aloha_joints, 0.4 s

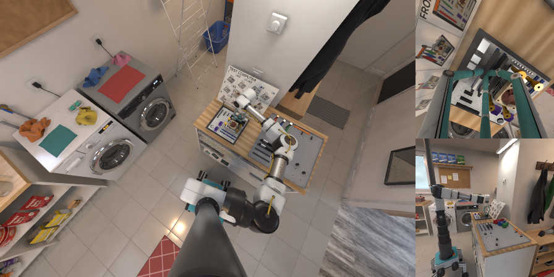R joints 78 15 -88 76 79 -86 -109, 654 -12 53, 0 0 -100, -98 18 0, 3, tips 0 -9 198, 3 6 199, -5 6 198. Torso joints 426. Base. Camera 34 15 1065, 34 14 -93, 37 -93 0
[1.364, 0.262, -1.531, 1.319, 1.371, -1.505, -1.898, 0.02, 0.000, -0.009, 0.198, 0.003, 0.006, 0.199, -0.005, 0.006, 0.198, 0.426, 0.000, 0.000, 0.000]

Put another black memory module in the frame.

[1.365, 0.267, -1.529, 1.334, 1.372, -1.512, -1.889, 0.04, 0.000, -0.011, 0.198, 0.005, 0.007, 0.199, -0.008, 0.007, 0.198, 0.426, 0.000, 0.000, 0.000]
